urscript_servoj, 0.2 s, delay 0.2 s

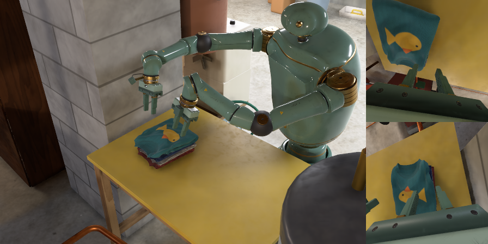R joints 104 25 -88 52 -111 91 -21, 710 -192 183, 18 23 -96, 36 -92 -15, 44. L joints 86 0 -58 67 89 -121 -67, 640 -12 179, 29 -5 -96, -28 95 -14, 44. Torso joints 218. Base. Camera 1030 1181 1098, -26 -77 -58, -94 35 -3
servoj([1.8092, 0.4276, -1.5332, 0.9028, -1.9431, 1.5833, -0.3585]) # right
rq_move(153) # right
servoj([1.4980, -0.0038, -1.0177, 1.1722, 1.5459, -2.1127, -1.1712]) # left
rq_move(154) # left
set_torso([0.218])
set_base([0.000, 0.000, 0.0000])

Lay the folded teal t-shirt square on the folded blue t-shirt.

servoj([1.8310, 0.5307, -1.5330, 1.1590, -1.9570, 1.5993, -0.2697]) # right
servoj([1.4950, 0.0945, -1.0579, 1.4149, 1.7174, -2.2674, -0.8837]) # left
set_base([0.000, 0.000, -0.0001])
